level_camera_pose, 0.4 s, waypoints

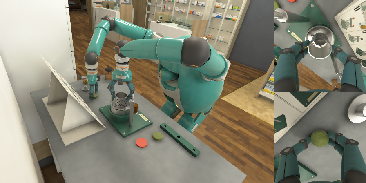R -225 572 870, 0 100 -1, -6 1 100, 43, tips 0 -33 145, 12 27 146, -12 28 146. L -42 447 686, 0 100 0, -100 0 7, 52, tips 0 35 145, 12 -34 147, -12 -34 147. Base. Camera 590, 4 52 85, 100 -8 0
R444643468500600499494501600043t500500500i500500500m500500500 L489612422500600500400500507052t500500500i500500500m500500500 B500500500

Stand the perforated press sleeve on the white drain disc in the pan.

R444643468500600499494501600028t500506499i500496499m500496499 L490615422500600500400500507037t500482496i500514498m500514498
